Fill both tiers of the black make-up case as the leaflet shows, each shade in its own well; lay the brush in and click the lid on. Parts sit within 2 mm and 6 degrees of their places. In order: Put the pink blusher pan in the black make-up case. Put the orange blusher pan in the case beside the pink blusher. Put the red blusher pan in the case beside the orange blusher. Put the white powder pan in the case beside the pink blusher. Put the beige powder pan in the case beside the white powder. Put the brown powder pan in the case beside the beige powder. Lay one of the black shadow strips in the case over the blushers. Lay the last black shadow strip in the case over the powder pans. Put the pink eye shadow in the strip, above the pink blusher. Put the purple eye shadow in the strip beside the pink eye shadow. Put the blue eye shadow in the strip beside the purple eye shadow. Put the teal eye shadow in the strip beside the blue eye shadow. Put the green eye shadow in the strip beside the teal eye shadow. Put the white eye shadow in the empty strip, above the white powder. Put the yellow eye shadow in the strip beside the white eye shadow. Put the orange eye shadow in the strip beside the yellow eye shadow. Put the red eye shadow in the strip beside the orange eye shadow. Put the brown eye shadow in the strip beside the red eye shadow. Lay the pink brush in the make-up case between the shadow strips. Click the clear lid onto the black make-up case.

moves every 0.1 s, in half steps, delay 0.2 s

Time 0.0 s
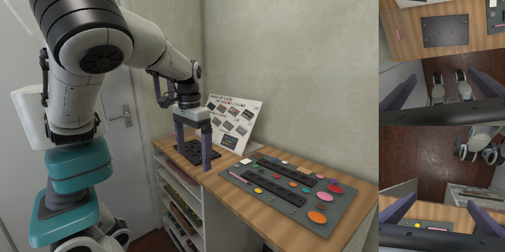C519 R498571376500600500444500583128e472486308 L468541467500600500556500417128e402483501

hold
L500488500
L500470500
L500444500
L500418500
L500408500
L500408498
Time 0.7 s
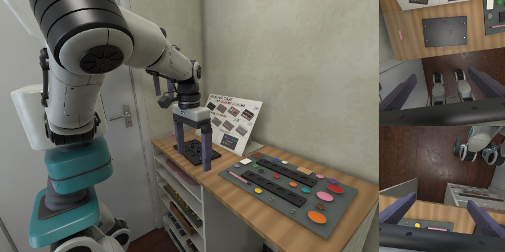C519 R498571376500600500444500583128e472486308 L468534467500600500556500417128e402481499

L500424500e506474459
L500448500e502476465
L500472500e499484478
hold
hold
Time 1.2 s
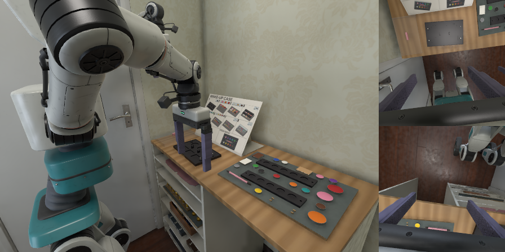C519 R498571376500600500444500583128e472486308 L468511467500600500556500417128e403474490

hold
hold
B500500499
B500500493
B500500483
B500500471
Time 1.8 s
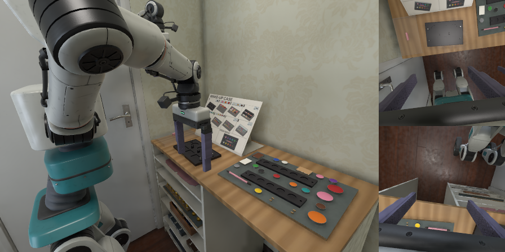C519 R498571376500600500445500583128e472486308 L469511467500600500555500417128e403473489

R500500498 B500500460
L501500498 B500500450
R500500498 B500500442
B500500435
R500500498 B500500429
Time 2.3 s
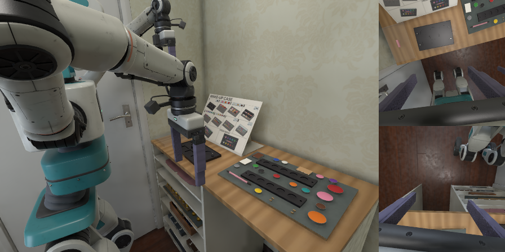C519 R494571359500600500457500591128e459486298 L478511453500600500543500410128e414473485

B500500426
B500500425
B500500425
B500500427
B500500431
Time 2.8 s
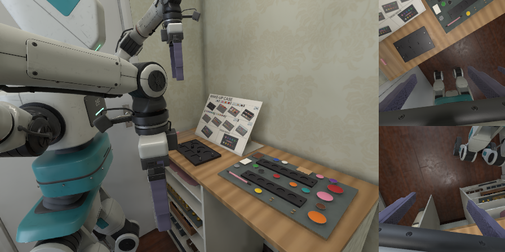C519 R478571329500600500484500599128e429486280 L489511424500600500516500401128e437473473

B500500436
B500500443
B500500452
B500500462
B500500473
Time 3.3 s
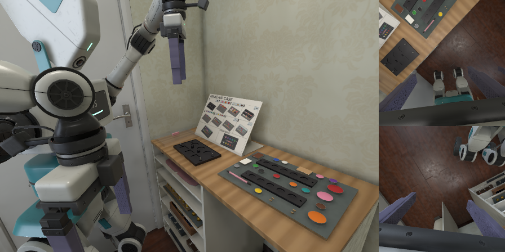C519 R458571307500600500509500600128e397486272 L492511397500600500491500400128e454473456

R502500501 L500500502 B500500484
B502500494
B510500500
L502500501 B524500501
B538500500
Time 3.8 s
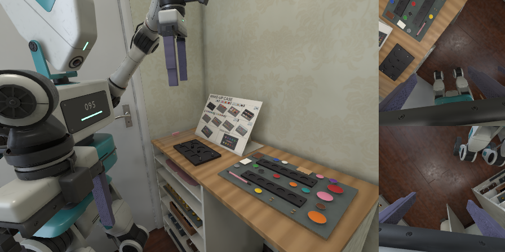C519 R452571302500600500517500599128e386486271 L492511389500600500483500401128e460473450

L508504498500500502500 B549500499
B555500499
B556500500
B553500500
B545500500
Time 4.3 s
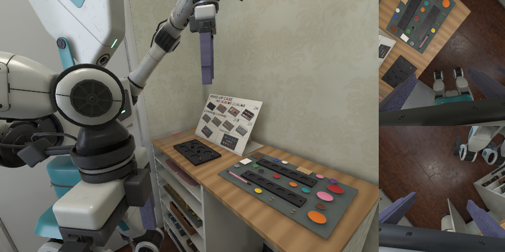C519 R477571298500600500517500599128e407486268 L517511385500600500484500401128e481473446

B533500500
B519500500
B506500501
B499500505
L496498501 B498500512
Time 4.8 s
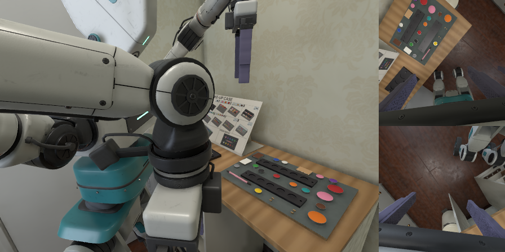C519 R496571295499600500517500599128e429486264 L536511382500600500484500401128e503474442

B499500519
B500500526
R502500501 L500500502 B501500532
B501500539
L500500502 B501500545
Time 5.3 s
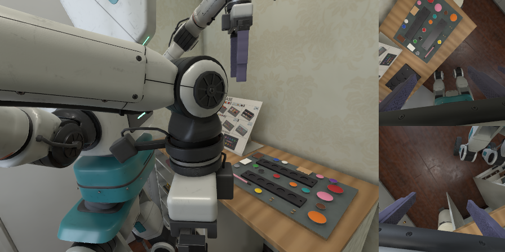C519 R500571299500600500511500599128e436486265 L535511388500600500489500401128e499473447

R500500502 B500500551
B500500556
B500500561
L500500502 B500500565
B500500569
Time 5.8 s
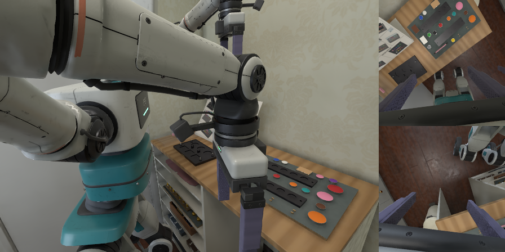C519 R518571317500600500490500600128e459486269 L534511411500600500510500400128e488473460

B500500573
B500500576
B500500578
B500500580
R500500502 B500500581
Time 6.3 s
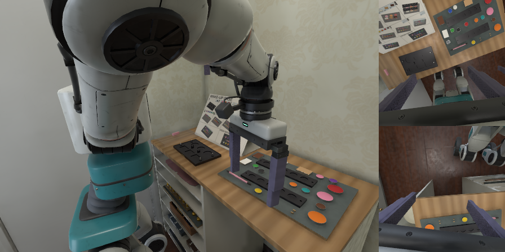C519 R533571342500600500466500594128e491486283 L525511438500600500534500406128e467473474

B500500581
R500500500 B500500581
B500500581
B500500580
B500500578
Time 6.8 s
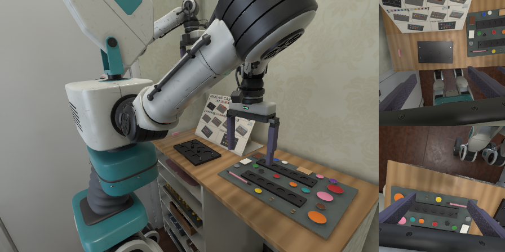C519 R543571382500600500436500577128e522485309 L503511469500600500564500423128e439473483

B500500575
B500500572
B500500569
B500500565
B500500560
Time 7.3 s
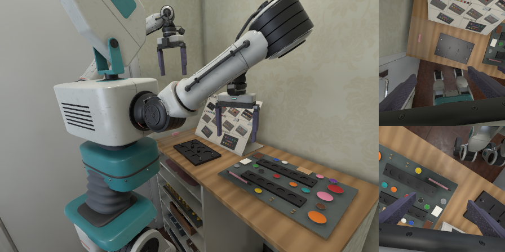C519 R542571414500600499418500557128e542485341 L480511487500600500582500443128e411473483

B500500555
B500500549
B500500544
R501500498 L502500500 B500500538
B500500531
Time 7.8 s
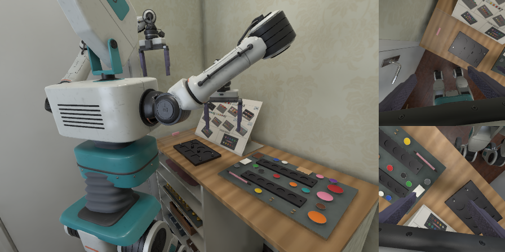C519 R532571441500600499406500535128e550485369 L455511497500600500594500465128e391473477

B500500525
B500500518
L502500500 B500500511
hold
hold
